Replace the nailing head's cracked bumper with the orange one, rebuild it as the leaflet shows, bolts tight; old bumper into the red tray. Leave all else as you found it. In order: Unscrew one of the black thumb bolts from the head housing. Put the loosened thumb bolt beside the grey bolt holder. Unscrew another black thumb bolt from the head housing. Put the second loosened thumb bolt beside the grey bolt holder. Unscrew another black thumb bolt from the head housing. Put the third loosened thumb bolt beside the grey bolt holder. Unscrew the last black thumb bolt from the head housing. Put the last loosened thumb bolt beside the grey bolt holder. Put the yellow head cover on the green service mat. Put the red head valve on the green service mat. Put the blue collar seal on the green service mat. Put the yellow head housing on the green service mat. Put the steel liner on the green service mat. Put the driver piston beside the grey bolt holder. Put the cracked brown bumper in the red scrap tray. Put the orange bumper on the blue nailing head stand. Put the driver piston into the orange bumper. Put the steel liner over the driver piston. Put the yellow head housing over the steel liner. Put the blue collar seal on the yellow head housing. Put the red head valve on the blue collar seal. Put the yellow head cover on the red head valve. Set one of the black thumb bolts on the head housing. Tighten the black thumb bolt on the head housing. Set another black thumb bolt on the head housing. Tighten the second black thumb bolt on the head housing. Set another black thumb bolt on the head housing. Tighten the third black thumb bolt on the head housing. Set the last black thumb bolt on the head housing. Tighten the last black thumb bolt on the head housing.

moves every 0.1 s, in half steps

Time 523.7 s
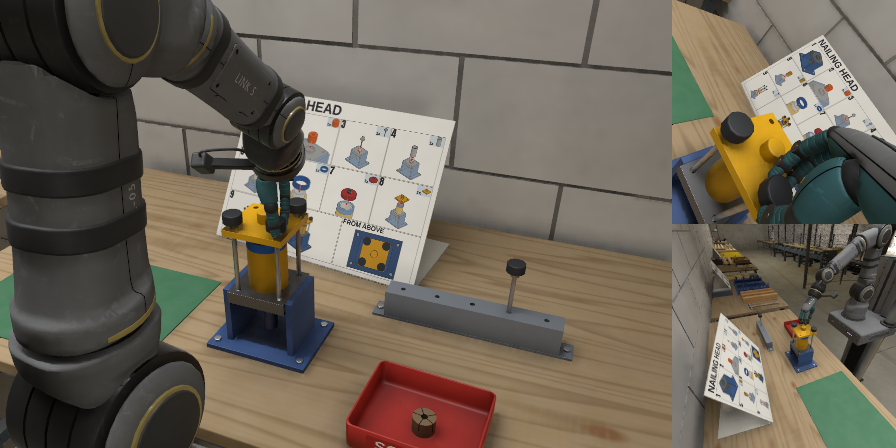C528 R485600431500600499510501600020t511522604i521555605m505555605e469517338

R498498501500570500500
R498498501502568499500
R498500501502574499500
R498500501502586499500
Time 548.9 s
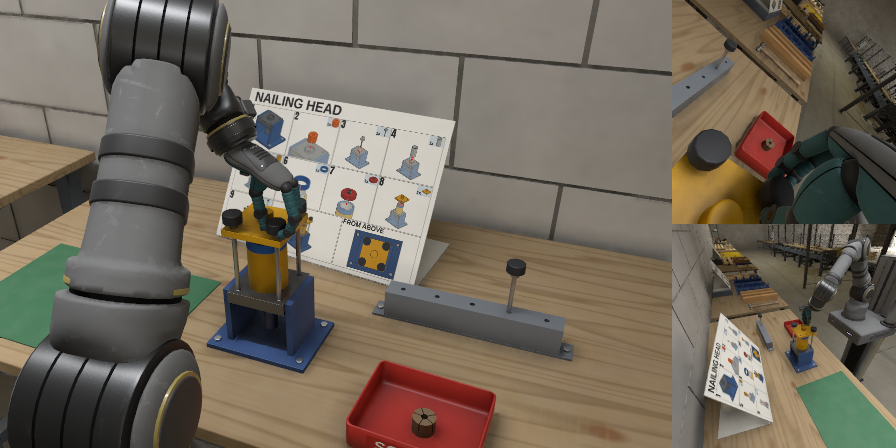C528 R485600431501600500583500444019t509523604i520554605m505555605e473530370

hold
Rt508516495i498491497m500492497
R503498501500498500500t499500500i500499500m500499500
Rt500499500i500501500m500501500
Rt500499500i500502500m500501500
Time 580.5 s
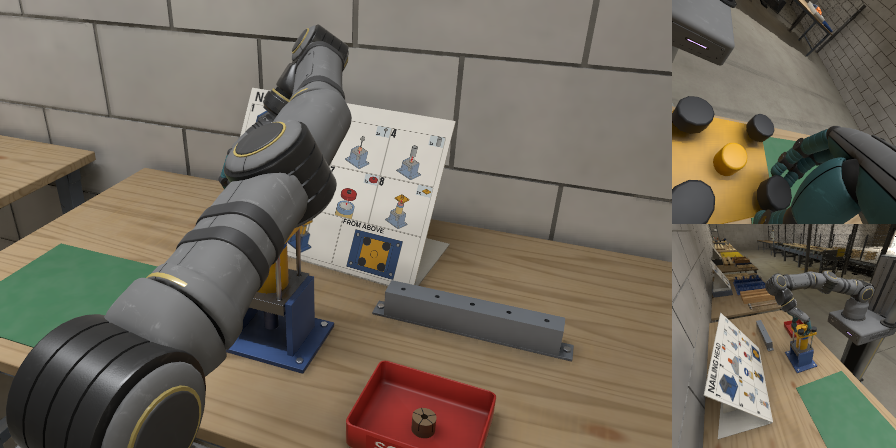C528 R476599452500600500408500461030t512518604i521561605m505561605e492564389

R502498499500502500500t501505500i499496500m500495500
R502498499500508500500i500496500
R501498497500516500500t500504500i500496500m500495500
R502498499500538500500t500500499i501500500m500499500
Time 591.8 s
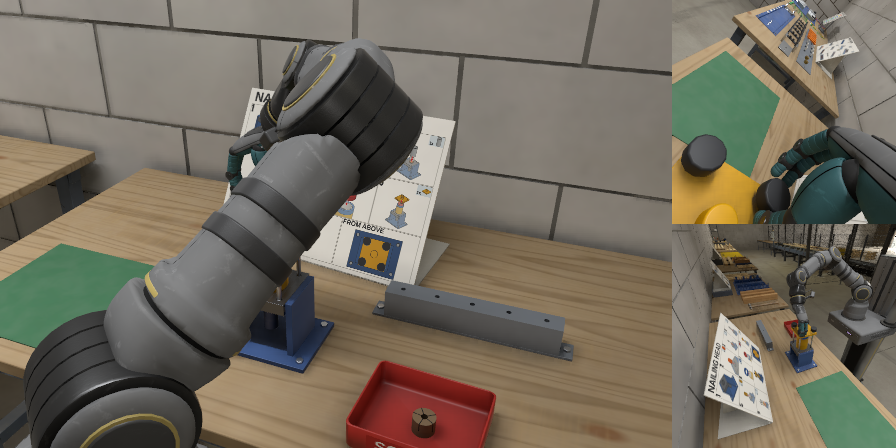C528 R476599452501600501413501549032t513517604i520561606m505562605e508541363

R504502500499354503500
R502502499497364502500
R502504499497382502500
R501502497496416500500
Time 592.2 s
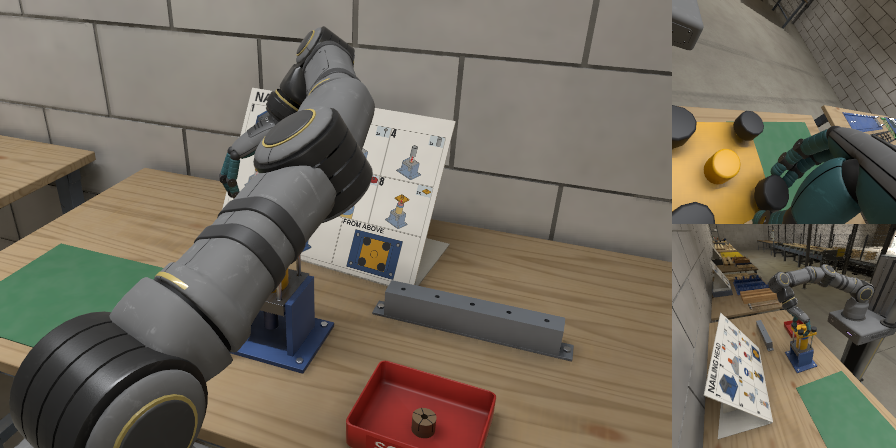C528 R476599453500600501404500473032t513517604i520561606m505562605e500558382

R502502496497454499500
R502502496497482499500
hold
hold
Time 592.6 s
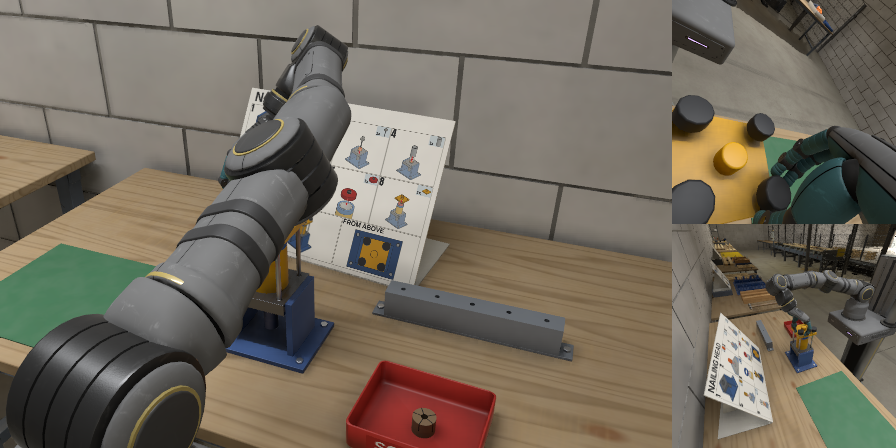C528 R476599452500600500408500460032t513517604i520561606m505562605e492563388

hold
Rt500505501i500493500m500494500
R502498499500502500500
R502498499500508500500t500505500i500493499
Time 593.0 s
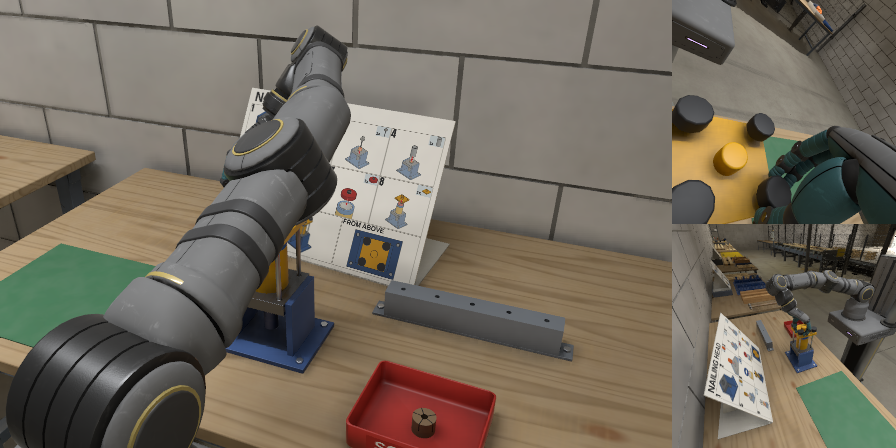C528 R476600452500600500408500461024t513520605i521556606m505557606e492563388

R502498499500516500500t500501500m500494500
R502498499500538500500t500505499i499496499m500498499
R502498499500564500500t501512497i499493498m500496498
R503498498500596500500t502518495i498491498m499494497e587442410
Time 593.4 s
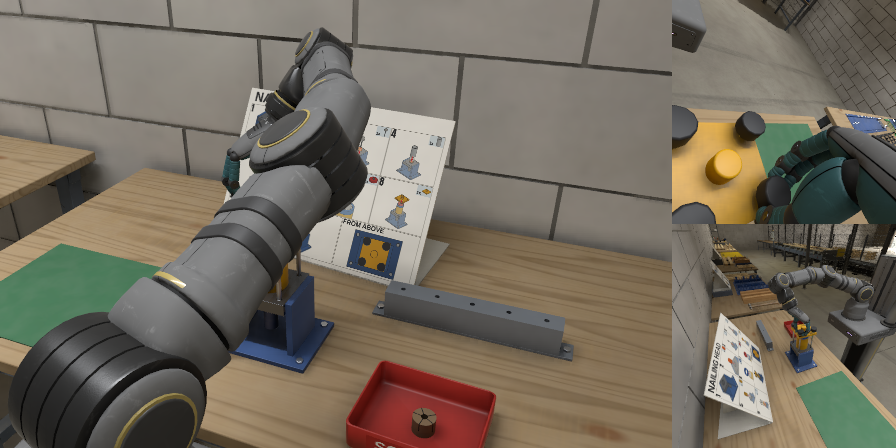C528 R476600452501600500401501485021t512522605i521555606m506556605e499559383

R502498499501620502500t503518495i498490498m499492497
R502498499501634502500i498490497
R501498497501638502500
R501498497501640502500
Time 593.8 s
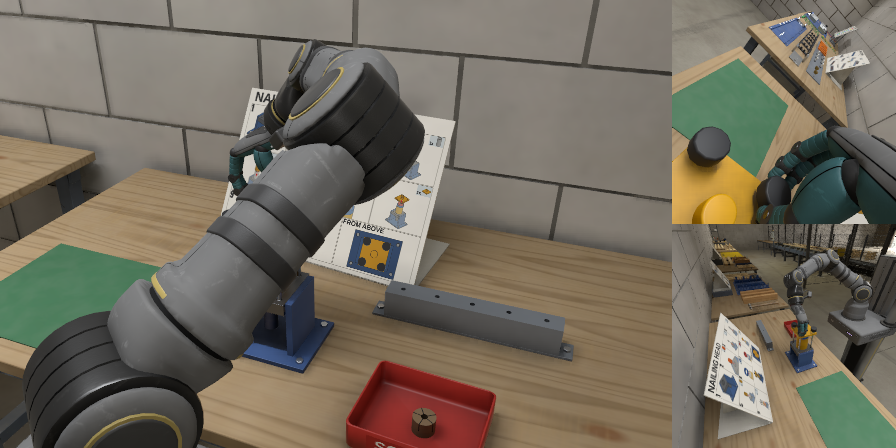C528 R476600452501600499419501559020t512522605i520555606m505555605e509544365

R499500498501640502500
R499502498501636502500
R501502497500632500500
R501500497502624499500
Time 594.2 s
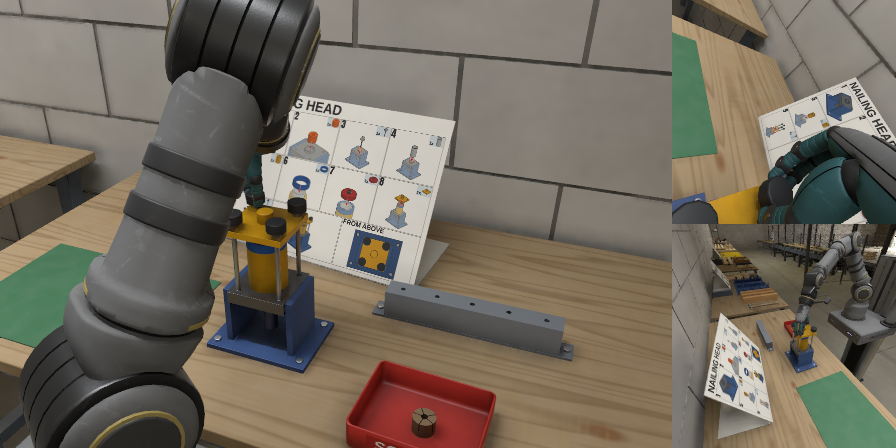C528 R476600452500600498486502599020t511522604i520555605m505555605e490525355

R501498497502618499500
R501498497503618501500
R502498499502626499500
R501498502503634498500
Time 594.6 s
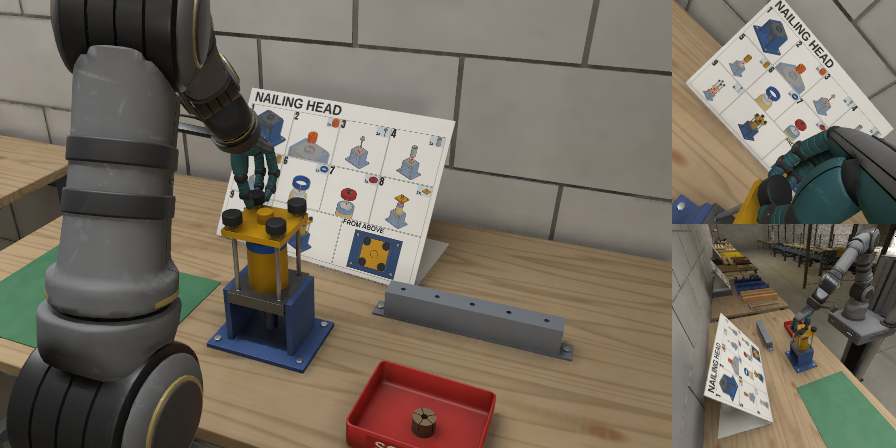C528 R476600452499600499554502584020t512523604i521556606m505556605e473522356

R501498502502640496500
R501498502502640496500e473550588
R501498502501640497500
R501498502499640498500
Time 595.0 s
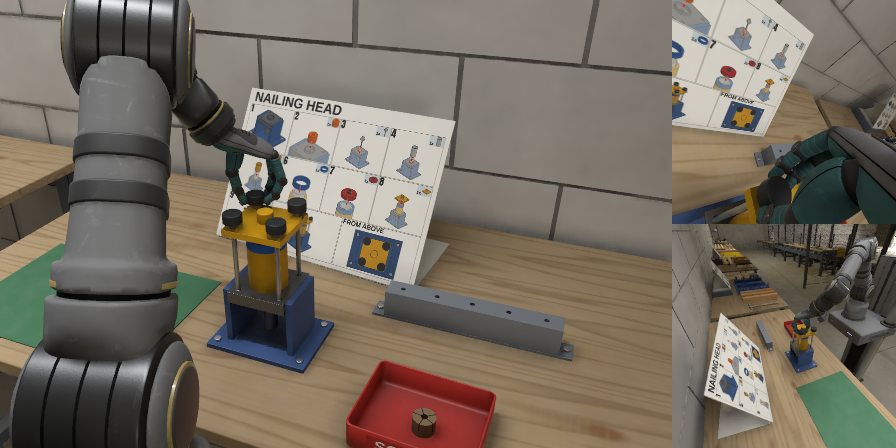C528 R476600452499600500599501517020t511522605i520555605m505555605e467529369

R500498500499642498500
R500498500499634498500t505517495i498490497
R502498499499616498500
R502500499499588498500
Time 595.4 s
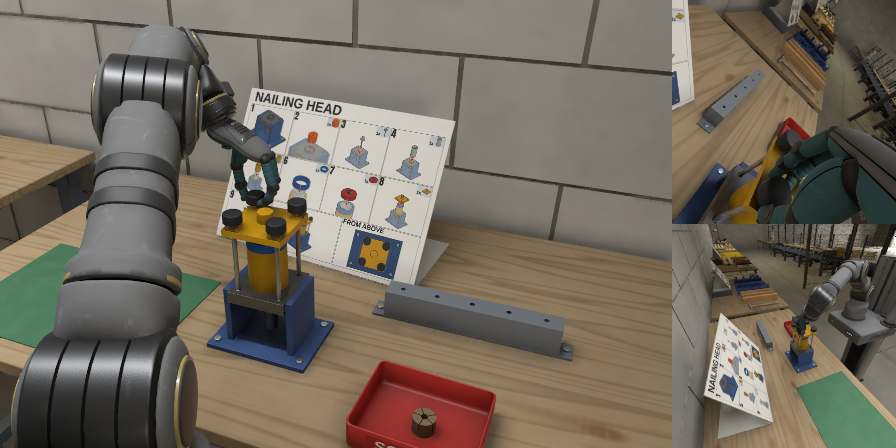C528 R476600452500600500583500444020t511522605i520555605m505555605e463546385

R502500499500552500500
hold
R502498499500506500500
hold
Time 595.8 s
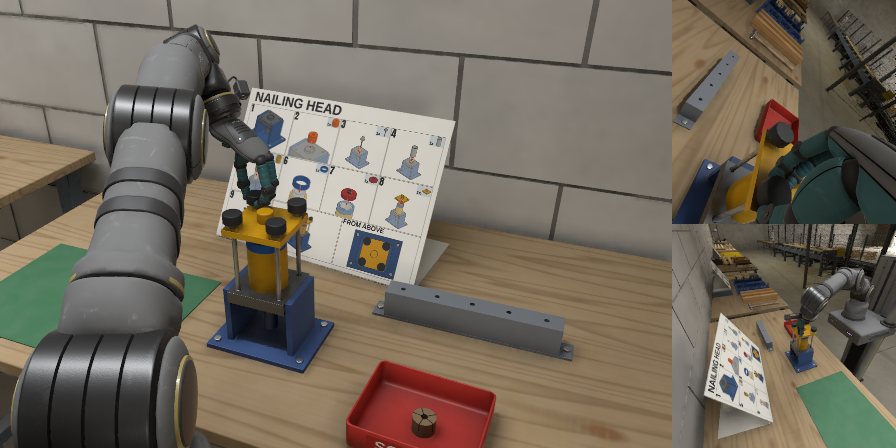C528 R476600452500600500573500432020t512522605i520555605m505555605e463554390

hold
R502498499500488500500t503510497i499494498m500496498
R502498499500468500500t500502500i500499500m500499500
R503498501500428500500t500499500i500501500m500501500
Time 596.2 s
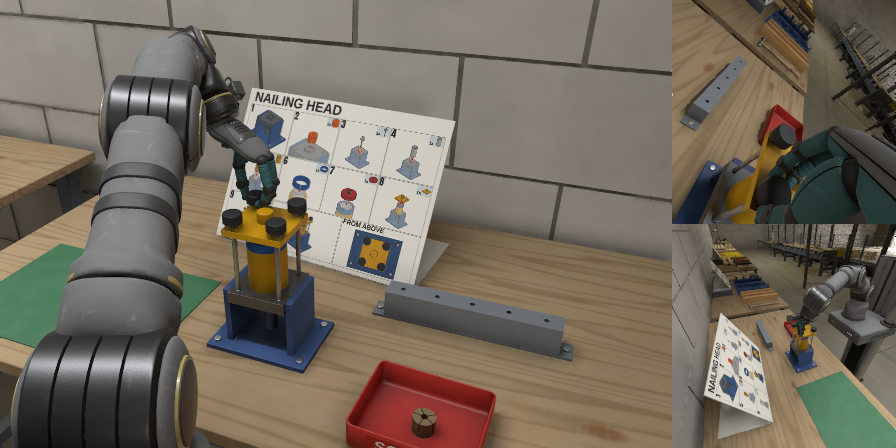C528 R476600452500600500580500440022t512521605i520556606m504556605e463551389

R503498501500392500500t499499500i500501500m500502500e510392425
R503498501500366500500t500498500i500502500m500502500
R502498499500356500500t500498500i500503500m500502500
R501498497500354500500t500496500i500504500m500504500
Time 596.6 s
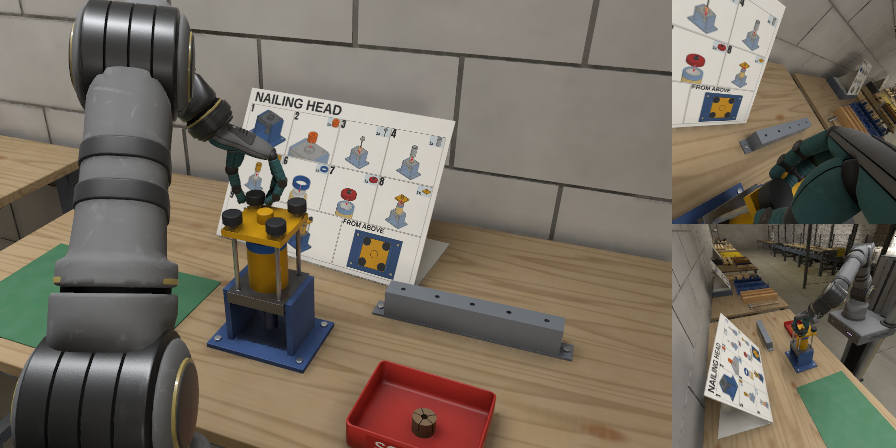C528 R476600453500600500599500513027t512519605i520559606m504558606e465533375

R501498497500354500500m501503500
R501500497501354502500t501499500
R499500498501356502500
R501500497501368502500
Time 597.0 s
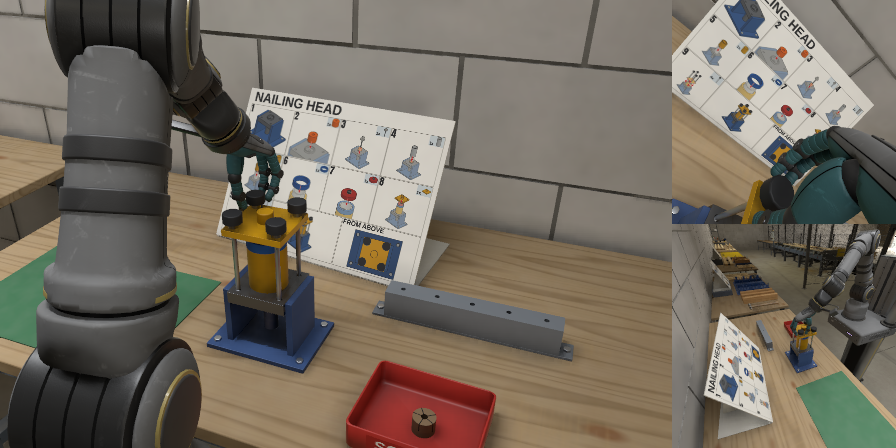C528 R475600452500600499554501584031t513517605i520561606m505561606e471523358

R502498499501380502500
R506498501501388502500e578506484
R505498504501390502500
R505496504502386503500
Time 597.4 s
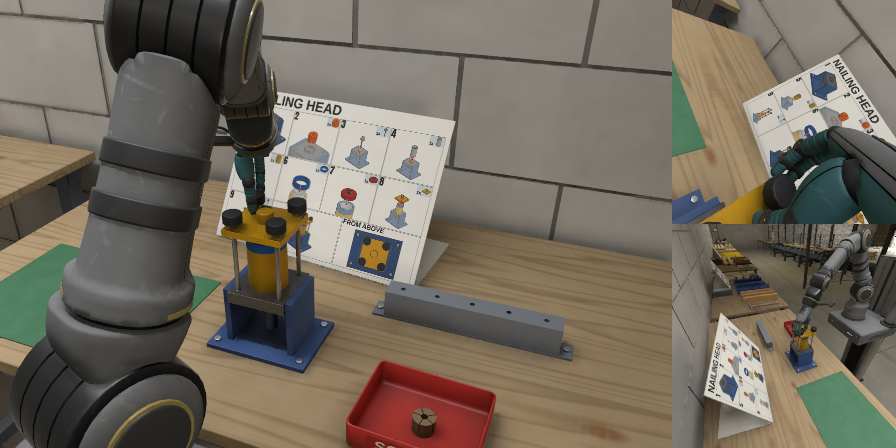C528 R475601452502600498488502599031t513517605i520561606m505561606e482522354

R502494503500376504500
R504492502501366506500
R507492503501358506500
R507494503500356504500
